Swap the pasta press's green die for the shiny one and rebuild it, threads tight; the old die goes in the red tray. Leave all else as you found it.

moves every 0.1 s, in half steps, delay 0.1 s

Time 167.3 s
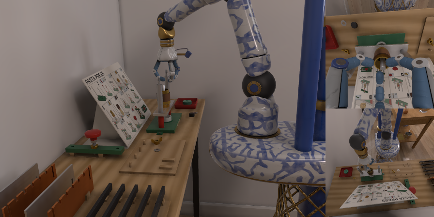C516 R503565586500600500428500431029t500478633i520511633m480511633e557477533

R591508538500532500500t500499500
R577512560498532499500t500499500m499501500
R559516576498532499500
R542528576501530498500t500499500i501500500
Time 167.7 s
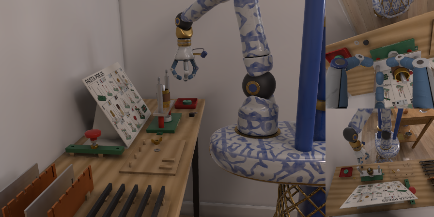C516 R521567595499600500413499450031t500477633i520512633m479512633e564476531

R527548564501530498500t500499500
R518572543501532498500
R509592525503532499500
R503600511502532501500
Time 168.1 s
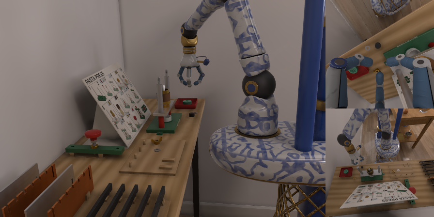C516 R526579607500600499404500471032t500476633i521512633m479512633e558479540

R501602503502530501500e456526533
R500592500500526500500
R501572498500520500500
R501544498502512501500
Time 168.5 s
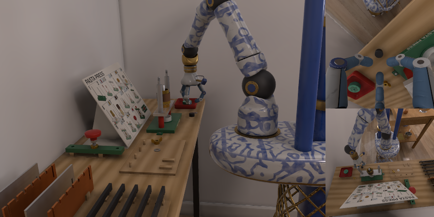C516 R527599607500600499400500491033t500476633i521512633m479512633e549484548

R500518500
hold
hold
R500500500
R500510500
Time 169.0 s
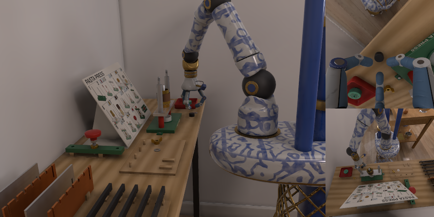C516 R527603607500600500400500495033t500476633i521512633m479512633e547486550

R501530503
R500542504
R501538503
R500530500
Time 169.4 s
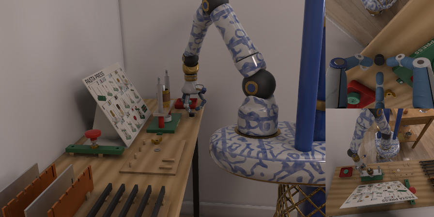C516 R527608608500600500400500495033t500476633i521512633m479512633e545488553

R500524500
R500518500
R500508500
hold
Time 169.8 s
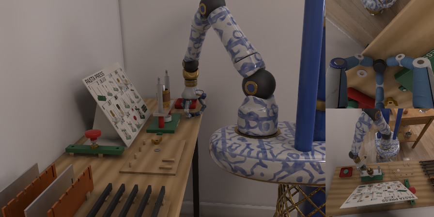C516 R527614608500600500400500494033t500476633i521512633m479512633e543491556

Rt500503500i497499500m503498500
Rt500509500i493496500m505497500
Rt500507500
Rt500504500m505497500
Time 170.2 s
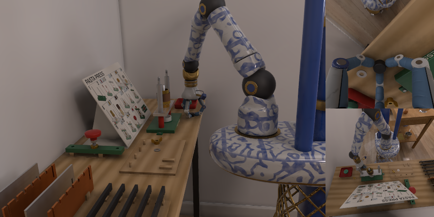C516 R527614608500600500400500494024t500481633i518510633m482510633e543491556

Rt500498499i499499499m502499499
Rt500501498i496498497m504498497
Rt500504497i494496495m506496495
Rt500505497i493496495m507496495
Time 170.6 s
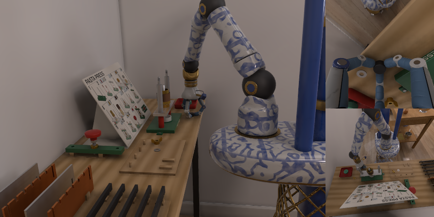C516 R527614608500600500400500494022t500481632i516509632m483509633e543491556

hold
Ri494497497m506497497
hold
hold
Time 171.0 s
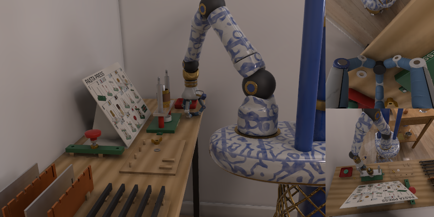C516 R527614608500600500400500494021t500482631i516509631m484509632e543491556

R500486500
R500468500500498500500
R500444500500492500500
R499426497500484500500
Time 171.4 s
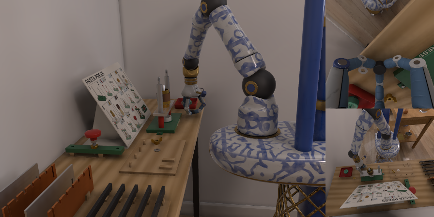C516 R527609608500600500400500493021t500482631i516509631m484509632e544489555

R494408486500474500500
R488398471498468499500
R480402451499464497500
R474414434501464498500
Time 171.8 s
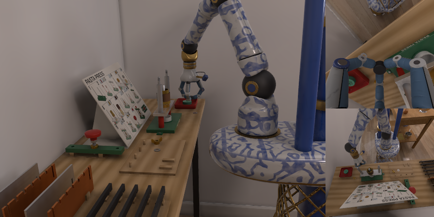C516 R525590604500600500403500474021t500482631i516509631m484509632e552482545

R460426425500464500500
R448430427498464499500
R430434443498462499500
R418434459498462499500
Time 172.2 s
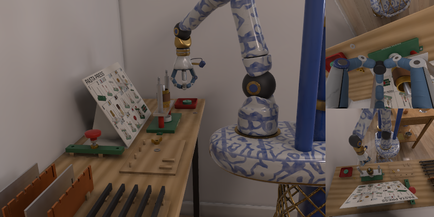C516 R516574589500600501414501450021t500482631i516509631m484509632e561477533

R413444477497464501500
R416456488497466501500
R435480495497472501500
R457502496500482500500
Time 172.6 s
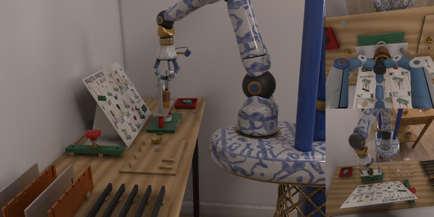C516 R499563585500600500429500429021t500482631i516509631m484509632e557477532

R479508498500492500500
R494504499
hold
hold
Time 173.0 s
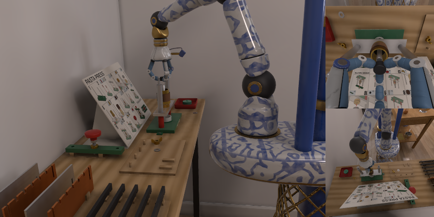C516 R495564585501600500433500425021t500482631i516509631m484509632e553479534

hold
hold
hold
R500502500
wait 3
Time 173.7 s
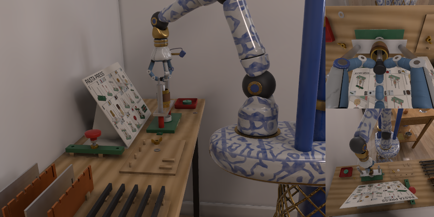C516 R495565585500600500433500426021t500482631i516509631m484509632e553479534

R502506501t500503499i495496497m506496496
R502512501
R502518501
R500518500
R499518502
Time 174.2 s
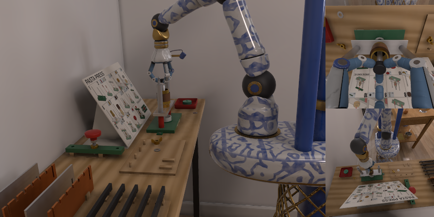C516 R495567585500600500433500426021t500481632i516508631m484509632e553479534

R500516500
R500516500
R500514500
R500510500
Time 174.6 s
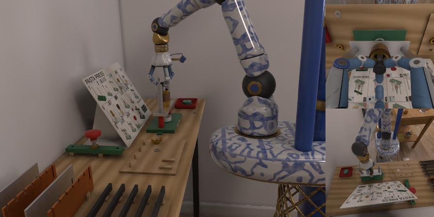C516 R495571585500600500433500426021t500481632i516508631m484508631e551479535

hold
hold
hold
Rt500502499i497499499m503498499
Rt500499500i499500500m501500500
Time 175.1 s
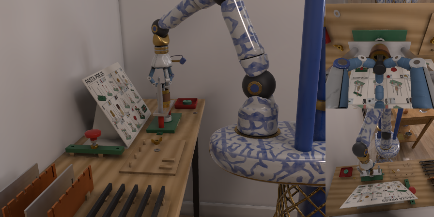C516 R495572585500600500433500426020t500481632i516508631m484508631e551480535

Ri501500500m499500500
Rt500498500i502501500m499501500
Rt500498500m498501500
Rt500497500i502501500m498502500
Rt500497500i503502500m496502500
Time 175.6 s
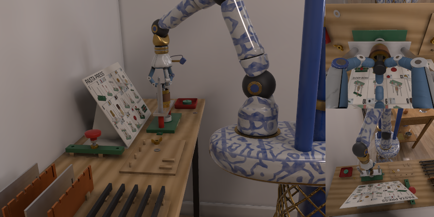C516 R495572585500600500433500426025t500479632i518509632m482509632e551480535

Rm497502500
Rt500498500i502502500
hold
R500488500m499501501
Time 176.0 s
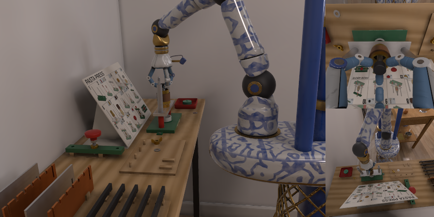C516 R495572585500600500433500426032t500476632i521511632m479511632e551480535

R500466500i501501501
R498444495t500497501i502502501m498502501
R495426488500502500500
R485424472500506500500t500496500i504503500m497502500
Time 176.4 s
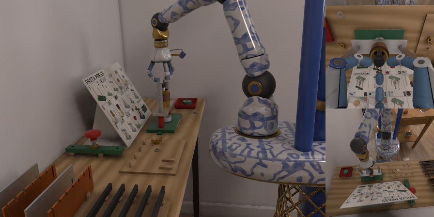C516 R495564584500600500433500426035t500474633i522512633m478513633e553479534

R476432451500510500500i503502500
R465450430500510500500t500496500i504502500m496502500
R457468414499510502500
R451480404497512501500t500497501i503502501m496502501
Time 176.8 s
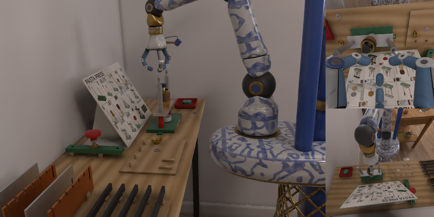C516 R489551573500600501428501430043t500470633i526515633m475515633e556477530

R451484400498512499500t500498501
R450486402498510499500t500497502i503502503m497502503
R447486402497510501500
R443488407497512501500t500496504i504502504m497502504
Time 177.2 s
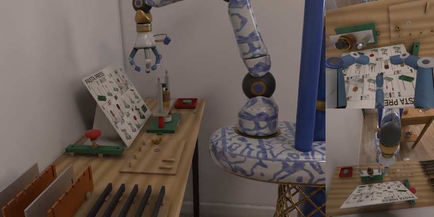C516 R478547552500600501423501436050t500467634i529517635m471517635e555477526

R435488412500512500500
R427486419500510500500t500497504i503502505m497502505
R419486426499510502500i502501503
R414488432497510501500t500498503i503502504m497502504
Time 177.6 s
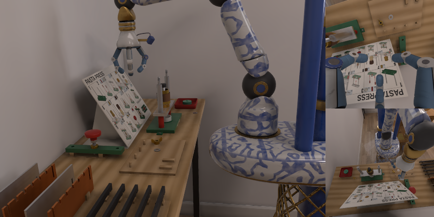C516 R464544534501600501418501443059t500463639i533519639m467519639e546480523

R412488436497510501500t500497503m498501503
R411490437499512502500t500497504i503502504m497502504
R411490437499512502500t500497503
R417502443499510502500t500496504i502501504m497501503
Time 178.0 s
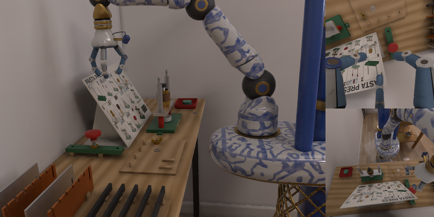C516 R445542521501600500413501450066t500460643i536521643m464521644e527490520

R429524454499510502500m498501502
R448550466499510502500
R466574478499510502500t500499501m500500501
R482592491499512502500
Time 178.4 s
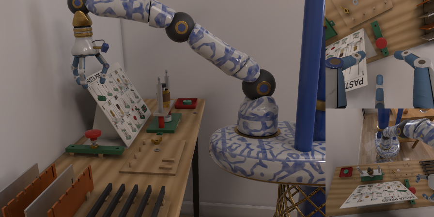C516 R432548511500600500410500457072t500456646i538522646m461522646e510506516

R492604498500512500500
R497608501502512501500
R500606500501510503500
R502592501499508502500
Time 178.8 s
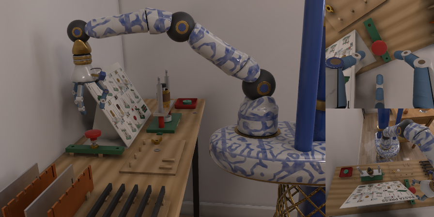C516 R430571511501600501406501465072t500456646i538522646m462522647e510506515

R502572501499506502500
R500546500500504500500
R500518500
R500504500
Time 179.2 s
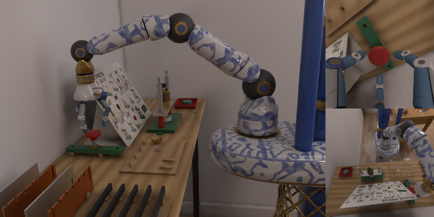C516 R430584511500600500405500469072t500456646i538522646m462522647e510507515

hold
hold
hold
R499520502
R501540503
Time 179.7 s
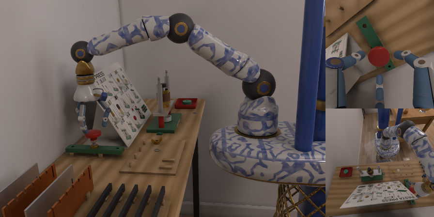C516 R430584511500600500405500469072t500456646i538522646m462522647e510507515

R500546500
R500542500
R500538500
R502536501t500503497i498499497m502499497
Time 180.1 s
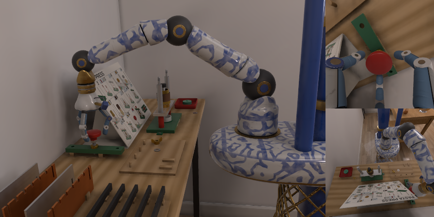C516 R430593511500600500405500469072t500456646i538522646m462522647e508509515

R500526500t500505499i494496499m507496499
R500516500t500502498i499499498m502499498
R500510500t500501500i499500500m501499500
R500508500t500506499i493496498m507496498
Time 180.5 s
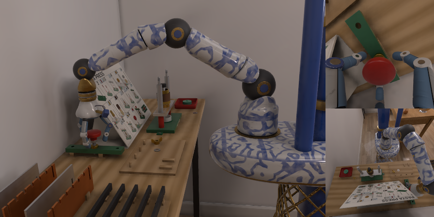C516 R430599511500600500405500469063t500460645i534519645m466520645e507511515

R500510500t500501498i500500498m500500498
R500510500t500502494i499499494m501499494
R502508501t500500495i501500495m499501495
R502508501t500503494i499499494m501500494
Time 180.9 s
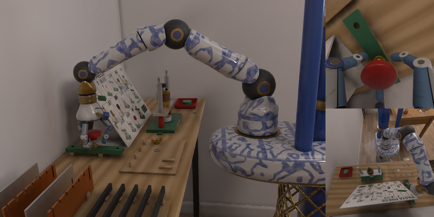C516 R430601511500600500405500469058t500462642i532518642m468518642e506512515

R500510500t500503496i497498494m503499494
R500510500i496498494m504498494
Rt500501498i496498496m504498496
R500500500t500502498i498499498
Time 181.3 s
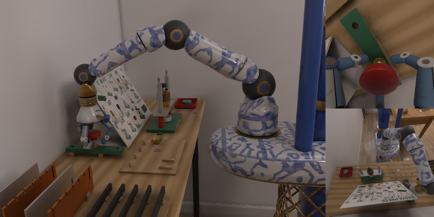C516 R430603511500600500405500469052t500465636i529516634m471517635e506512515

Rt500503497i497498499m503498499
Rt500504498i495498500m504497500
Rt500504499i496498500m504497500
Ri496498500m504497500
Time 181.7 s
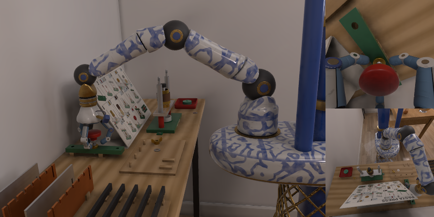C516 R430603511500600500405500469044t500468633i526515632m474515633e506512515

Rt500503500i496497500m505498500
Ri496497500m505498500
Rt500506500i496497500m505498500
Ri496498500m504497500
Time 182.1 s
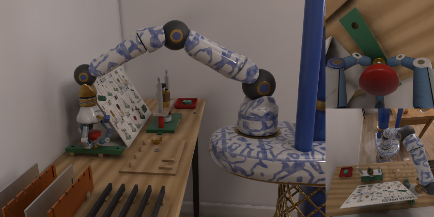C516 R430603511500600500405500469034t500472633i521512633m480512633e506512515

Rt500505500i496498500m504497500
Rt500504500i496498500m504497500
Rt500504500i496498500m505497500
Rt500504500i496498500m505497500
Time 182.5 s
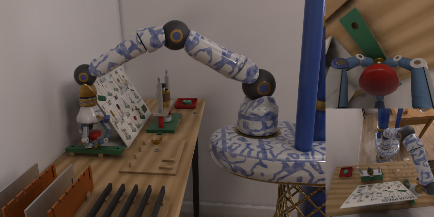C516 R430603511500600500405500469023t500478633i516509633m484509633e506512515

Rt500505500i495498500m505497500
Rt500505500i499500500m505497500
Rt500505499m505497499
Rt500505497i493496495m507496495
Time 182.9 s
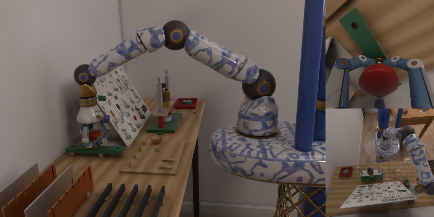C516 R430603511500600500405500469014t500483633i513508633m489506633e506512515

Rt500510493i485491489m513492489
Rt500514489i479487483m519489482
Rt500513491i482489485m517490484
Ri482489485m517491485
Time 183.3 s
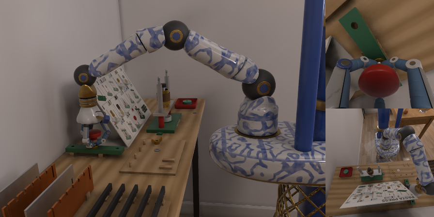C516 R430604511500600500405500469006t500486631i510506631m493504631e506512515

hold
Rt500513491
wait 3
R500496500
R500494500
hold
hold
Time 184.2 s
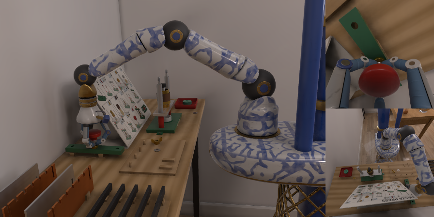C516 R430603511500600500405500469006t500486632i510506632m493504632e506512515

hold
R502488501
R502478501
R500470500499498502500
R500468500
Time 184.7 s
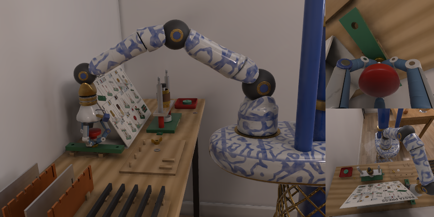C516 R430602511500600500405500469006t500486632i510506632m493504632e506512515

R502456501500492500500
R502444501501484498500
R500430500500478500500
R500422500500476500500
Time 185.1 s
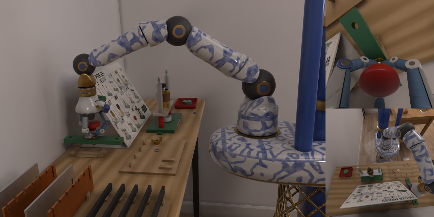C516 R430593511500600500407500463006t500486632i510506632m493504632e508509515

R502412501500474500500
R503408499500472500500
R502408501500474500500
R505410503500474500500
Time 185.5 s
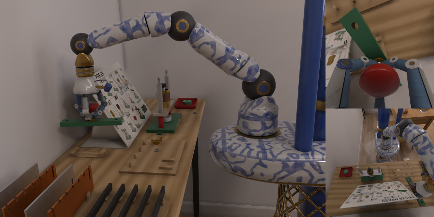C516 R430576511500600500416500446006t500486632i510506632m493504632e511505516

R511420508500474500500
R521430516501474498500
R534444522500474500500
R543456529500474500500
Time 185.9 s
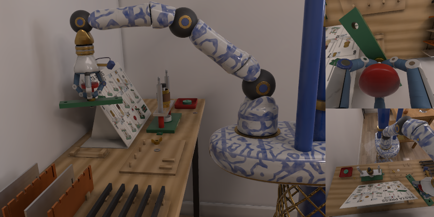C516 R433559512500600500428500431006t500486632i510506632m493504632e514502518

R557466539500474500500
R564476545501474498500i482489483
R570480548501474498500
R572482551500474500500
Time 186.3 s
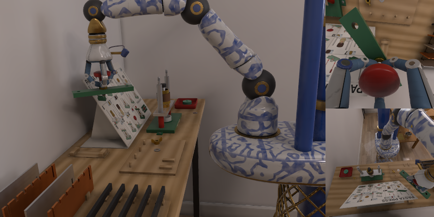C516 R444552520500600500443500418006t500486632i510506632m493504632e525492522

R574484552500474500500
R574484552501474498500
R571484555501474498500
R567484558501474498500
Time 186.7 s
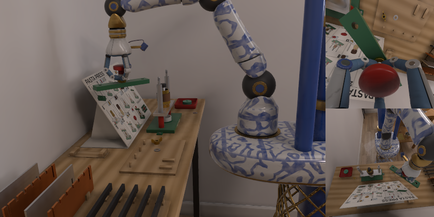C516 R459550531499600500459500409006t500486632i510506632m493504632e540482525

R564484563501472498500
R558484566501472498500
R552486573500474500500
R548486577502474501500
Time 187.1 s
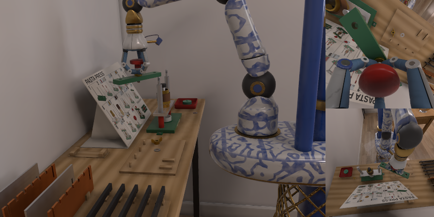C516 R473547544500600500479500402006t500486632i510506632m493504632e552478526

R544484580503474499500
R541484580501474498500
R539486581501474498500
R540486579503474499500
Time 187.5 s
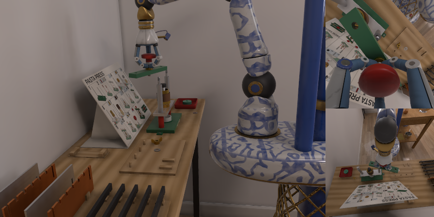C516 R483545560500600500497499400006t500486632i510506632m493504632e557477528

R541488578503474499500
R538490574500474500500
R532498564500474500500
R527506552503476499500
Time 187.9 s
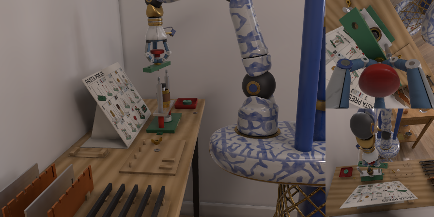C516 R491543576500600499517500401006t500486632i510506632m493504632e558477532

R518514534503480499500
R509516518500486500500
R503510506i482488483m516491486
hold
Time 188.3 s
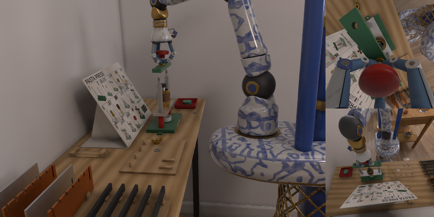C516 R495546584500600499531500405006t500486632i510506632m493504632e558478534

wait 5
R500498500
hold
hold
hold
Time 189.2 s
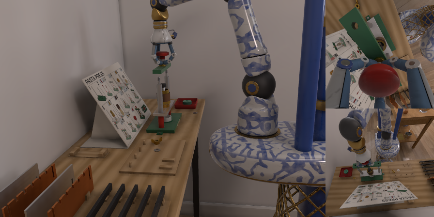C516 R495547584500600500531500405006t500486632i510506632m493503632e558478534

R501498498
R501500498
R500506500
R500514500
R500516500
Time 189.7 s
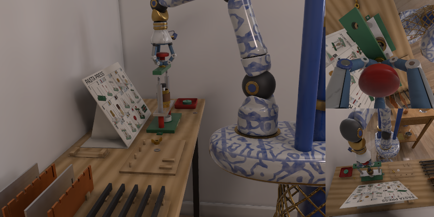C516 R495548584500600500531500405006t500486632i510506632m493503632e558478534

R500512500
R500508500
R500508500
hold
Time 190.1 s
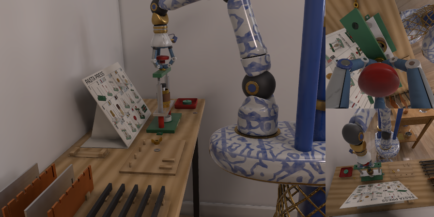C516 R495551584500600499531500405006t500486632i510506632m493503632e557478534

R501502498503500499500
hold
hold
R500502500
